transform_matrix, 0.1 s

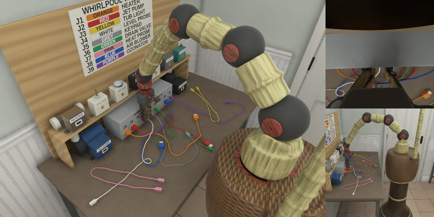R 624 -291 900, 0 -1 -100, -24 -97 1, 23. Base. Camera 147 568 1777, 31 -70 -64, -92 -40 -1
matrix: 0.971 -0.241 -0.004 0.624 -0.241 -0.971 -0.005 -0.291 -0.002 0.006 -1.000 0.900; gripper: 0.023
base: 0.000 0.000 0.000

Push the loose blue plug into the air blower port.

matrix: 0.970 -0.242 -0.002 0.624 -0.242 -0.970 -0.006 -0.292 -0.001 0.006 -1.000 0.900; gripper: 0.036
